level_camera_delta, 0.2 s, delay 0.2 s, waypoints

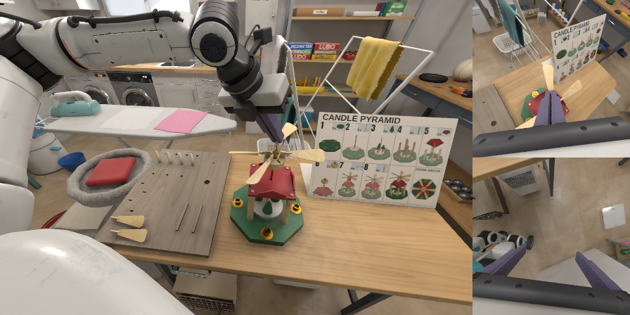R 470 378 -194, 0 100 0, 86 0 -51, 128. L 101 228 365, 50 81 30, 78 -26 -57, 3. Base. Head 31 39. Camera 511, 0 63 78, 100 0 0

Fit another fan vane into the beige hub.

R500500500500501500500 L500504500500501500497 B500500500 E499500
